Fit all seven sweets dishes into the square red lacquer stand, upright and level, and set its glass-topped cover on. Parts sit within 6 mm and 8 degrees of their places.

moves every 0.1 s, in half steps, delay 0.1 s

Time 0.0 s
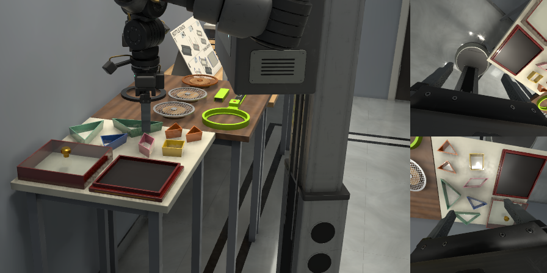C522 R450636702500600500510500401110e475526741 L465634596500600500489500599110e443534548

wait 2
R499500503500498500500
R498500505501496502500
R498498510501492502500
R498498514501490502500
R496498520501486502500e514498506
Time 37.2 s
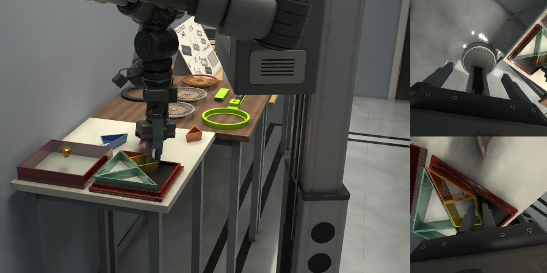C522 R464694665491599495586510550018e461594725 L474634573500600500489500599110e441535532

R500466500e487476502
R502460504500502500500
R506470517502506499500
R516488537503512496500
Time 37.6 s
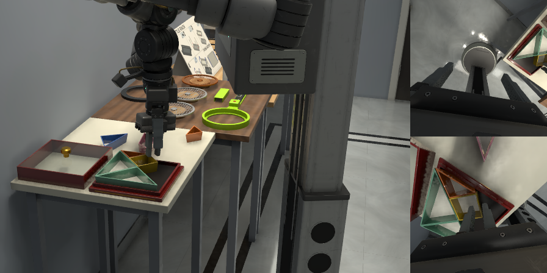C522 R464687667491599495587510549018e460589727 L474634572500600500489500599110e441535532

R529498568504524494500
R541500598503536492500
R550500620505544491500
R555500629504546489500
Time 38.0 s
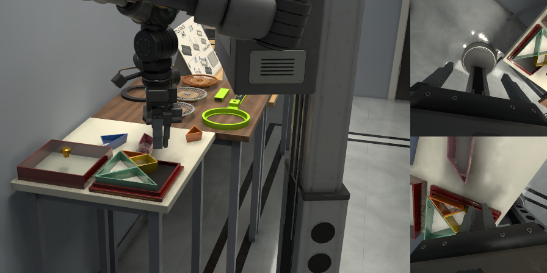C522 R470687681495600498594505532018e468586735 L474634572500600500489500599110e441535532

R555502635503548487500
R555502634501548488500
R556506631499548489500
R554510627499546489500
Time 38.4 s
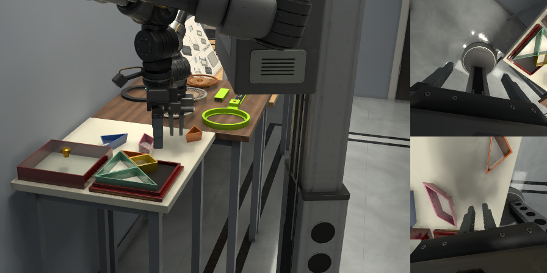C522 R482688711504600500600496495018e494572752 L474634573500600500489500599110e441535532

R546514611499540489500
R538514591498532492500
R523512556500520496500
R512506530501512497500
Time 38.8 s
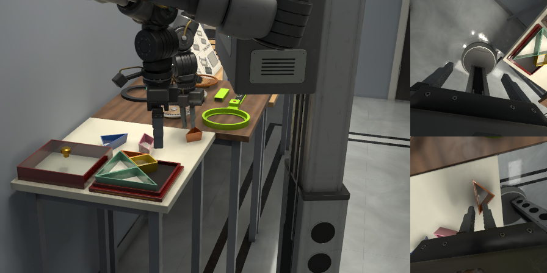C522 R490690729509600497596491474018e502567755 L474634573500600500489500599110e441535532

hold
R501500502
hold
hold
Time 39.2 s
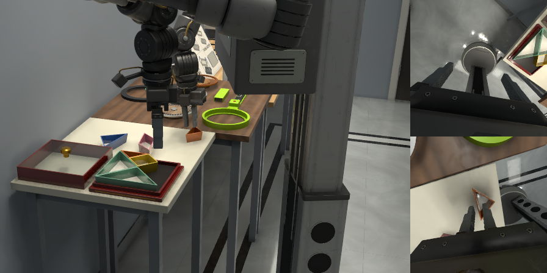C522 R491691731510600497595490471018e503566755 L474634573500600500489500599110e441535532

hold
R500502500
R500506500498500501500
R500516500
R502524499
